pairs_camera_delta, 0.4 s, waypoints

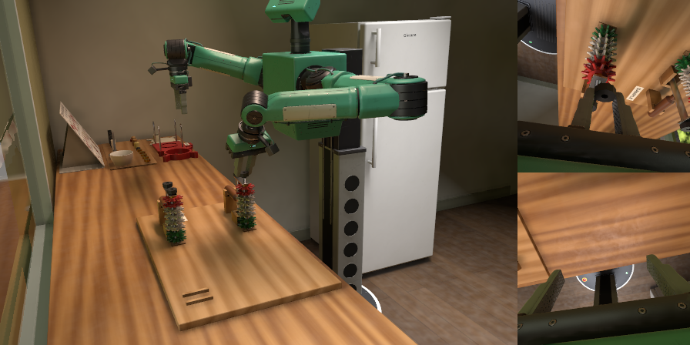R -284 -236 1710, 4 95 30, -32 -27 91, 110. L -43 -6 1300, -17 74 65, -88 18 -44, 25. Base. Camera 580, -4 -95 -30

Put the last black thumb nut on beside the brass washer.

R: position x=+0 y=+0 z=+0 rotation rx=+0.1 ry=+0.0 rz=+0.0 | L: position x=+9 y=+0 z=+2 rotation rx=+0.3 ry=+5.6 rz=+1.7 grip=-25 | base forward=+0 left=+0 turn_left=+0.0
